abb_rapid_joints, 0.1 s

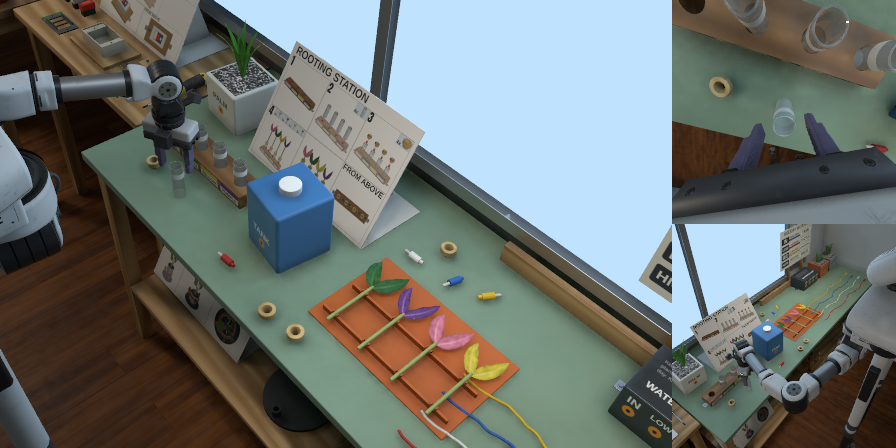R joints -86 88 96 105 94 85 130, 650 269 96, 0 0 -100, 50 -87 0, 56. Torso joints 674. Base. Camera 93 -808 1156, 49 49 -72, 75 -66 6
MoveAbsJ [-85.7,87.8,96.4,105.1,93.8,84.6,130.4], vmax, fine, tool0;
g_MoveTo 55.9;
Set_torso [674.4];
Set_base [0.0,0.0,0.0];

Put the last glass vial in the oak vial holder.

MoveAbsJ [-85.4,86.0,98.9,104.3,96.2,82.5,130.4], vmax, fine, tool0;
